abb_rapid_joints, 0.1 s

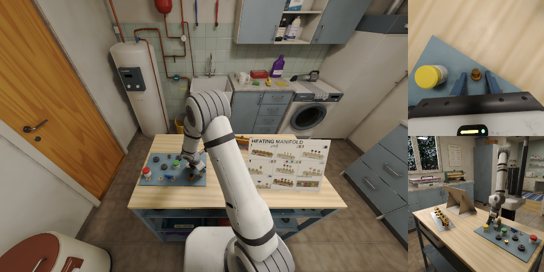R joints -29 41 118 -48 27 128, 509 165 25, 21 -28 -94, -81 -58 -1, 40. Torso joints 575. Base. Head 0 42. Camera 7 150 753, 74 0 -67, 0 -100 0
MoveAbsJ [-29.4,40.7,117.5,-48.4,27.4,128.2], vmax, fine, tool0;
g_MoveTo 40.0;
Set_torso [574.9];
Set_base [0.0,0.0,0.0];
Set_head [0.0,42.1];

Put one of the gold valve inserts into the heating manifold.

MoveAbsJ [-29.3,40.6,117.6,-48.5,27.3,128.2], vmax, fine, tool0;
g_MoveTo 0.0;
Set_base [0.1,0.0,0.0];
